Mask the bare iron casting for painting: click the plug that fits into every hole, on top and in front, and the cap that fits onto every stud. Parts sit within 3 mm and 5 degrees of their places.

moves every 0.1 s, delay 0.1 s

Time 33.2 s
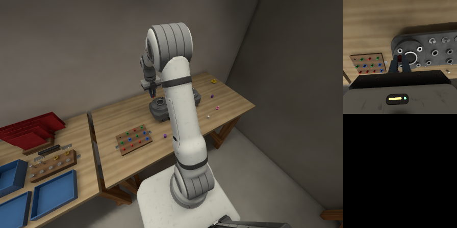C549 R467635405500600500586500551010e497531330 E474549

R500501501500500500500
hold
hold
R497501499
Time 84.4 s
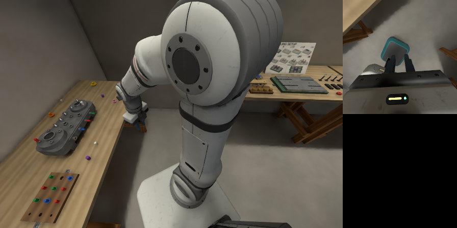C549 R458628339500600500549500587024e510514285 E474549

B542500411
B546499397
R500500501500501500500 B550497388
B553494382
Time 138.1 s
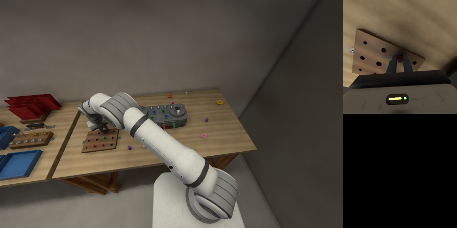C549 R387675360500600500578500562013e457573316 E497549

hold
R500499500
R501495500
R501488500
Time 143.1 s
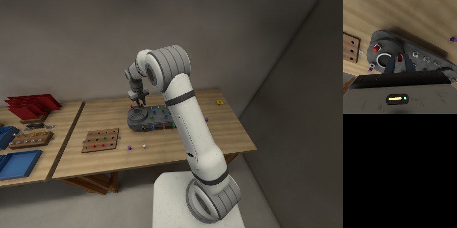C549 R448643391500600501578500562026e495540323 E497549

R499487499
R497480497
R490479490
R480485481
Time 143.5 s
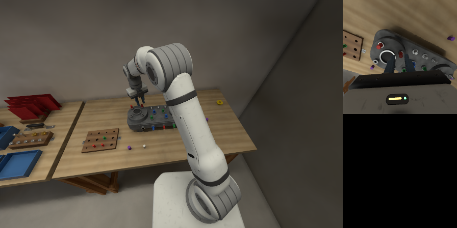C549 R447636390500600501578500562026e496538321 E497549

R471496473
R465506468
R463513465
R463517463
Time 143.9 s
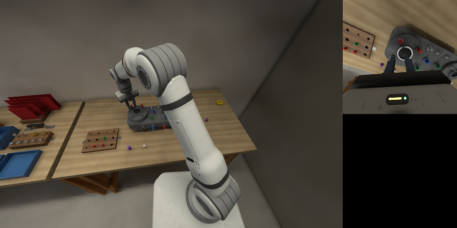C549 R435636378500600501578500562026e492537316 E497549

R463519464
R463520465
R463521466
R463522466
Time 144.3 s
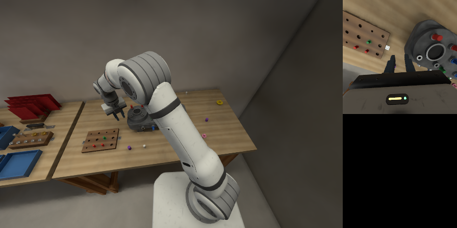C549 R419644362500600501578499562026e483540311 E497549

R464523466
R465525466
R466526467
R466528469
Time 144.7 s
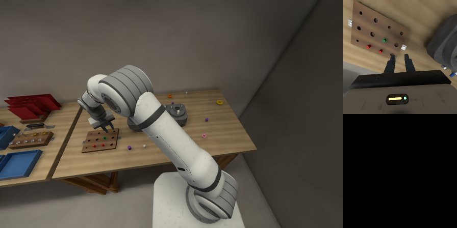C549 R404654347500600500578500562026e472545307 E497549

R470530472
R476531477
R484529485
R492526493
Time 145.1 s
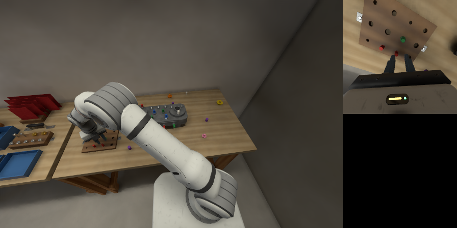C549 R392667336500600500578500562026e462555303 E497549

R497520497
R500513499
R500507500
R500502500
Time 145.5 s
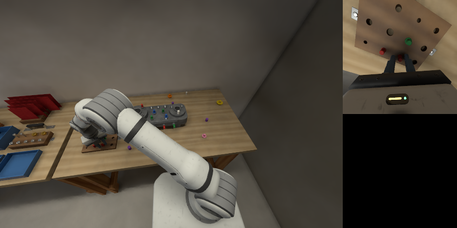C549 R391675335500600500578500562026e458560303 E497549

hold
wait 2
R500500500500500500475
hold
hold
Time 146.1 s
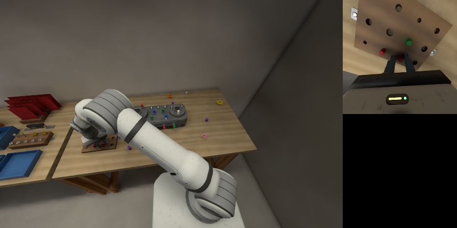C549 R391675335500600500578500562025e458560303 E497549

hold
hold
hold
R501499500
R501495500
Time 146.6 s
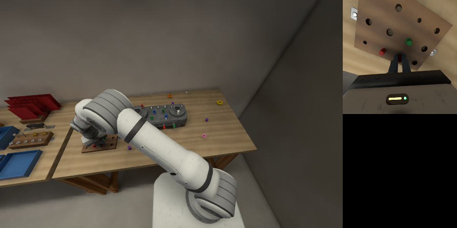C549 R391675335500600500578500562010e458560303 E497549

R501489501
R502479502
R505470505
R512462510
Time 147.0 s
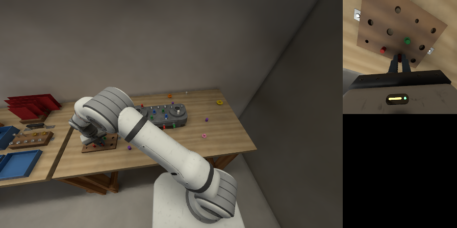C549 R391671336500600500578500562010e460557303 E497549

R520460515
R526462521
R531466525
R534469528
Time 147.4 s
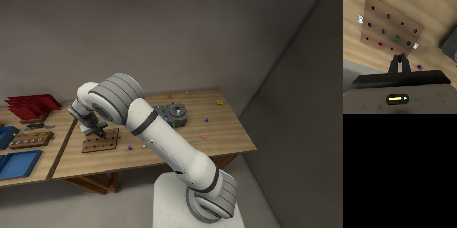C549 R398654342499600500578500563010e469547303 E497549

R536472529
R536475529
R537478530500500499500
R538480531
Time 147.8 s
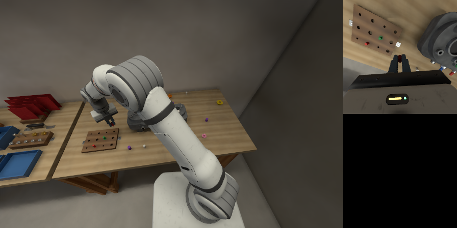C549 R413642354499600500578500563010e480539306 E497549

R538483531
R534489528
R528496523
R518502514
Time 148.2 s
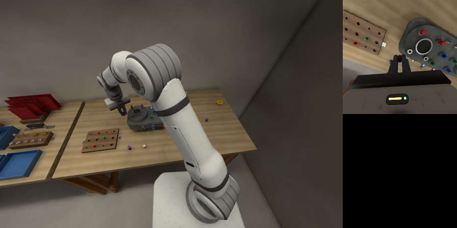C549 R429635367500600500578500563010e489535310 E497549

R509504507
R503503502
hold
hold
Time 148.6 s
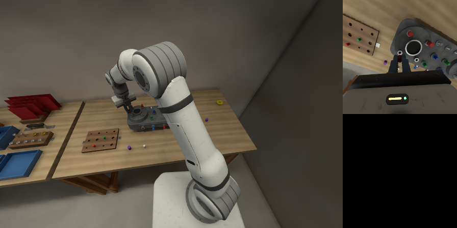C549 R434636371500600500578500563010e492535312 E497549

hold
R500504500
R501508499
R501510499
R500510500
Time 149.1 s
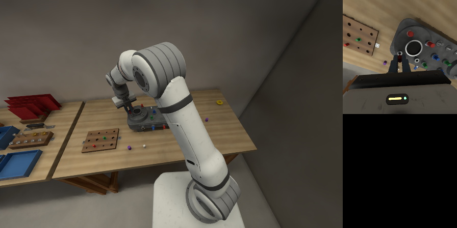C549 R434638371500600500578500563010e491535312 E497549

R500510500
R500509500
R500509500
R500511500
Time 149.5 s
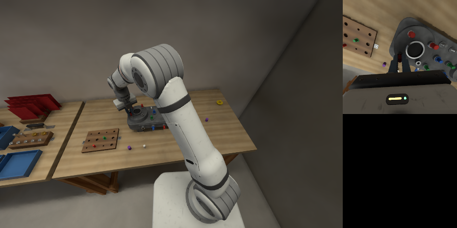C549 R434642371500600500578500563010e490537313 E497549

R500512500
R500515500499500500500
R500516500
R500514500
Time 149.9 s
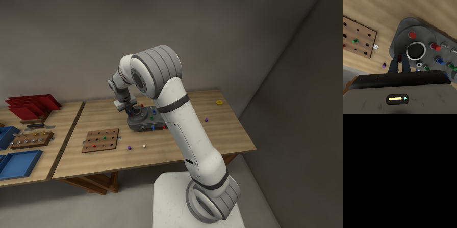C549 R434644372500600501578500563010e489537315 E497549

R500506500
R500499500
R500497500
hold
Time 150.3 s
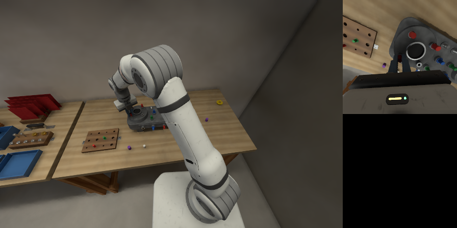C549 R434644371500600500578500563011e490537314 E497549

hold
R500497500500500500515
hold
hold
R501499499
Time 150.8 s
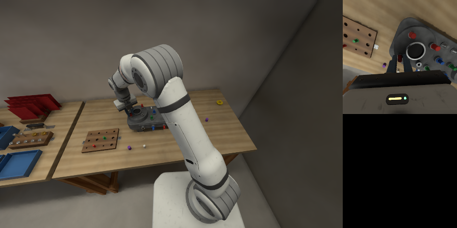C549 R434643371499600500578500563021e490537314 E497549

hold
hold
R500497500
R500493500
R499486499
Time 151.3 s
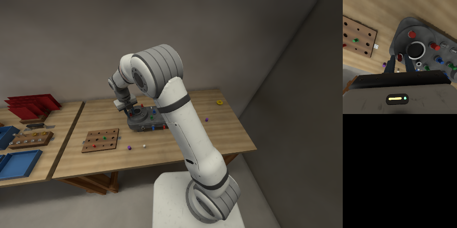C549 R434643371500600500578500563026e490537313 E497549

R496480497
R488480492
R477487485
R467498478
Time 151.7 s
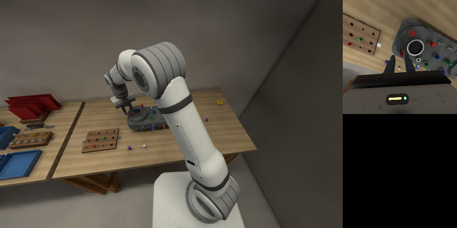C549 R432636370500600500578500563026e491535311 E497549

R461509474
R459517472
R458521472500500500500
R458523472
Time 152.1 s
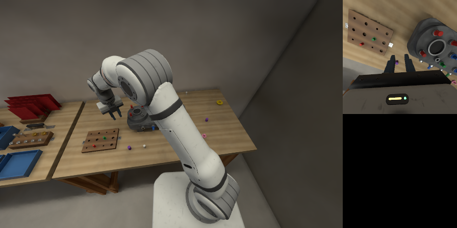C549 R417638359500600500578500563026e482538308 E497549

R458525473
R459526473
R461527473
R462529474
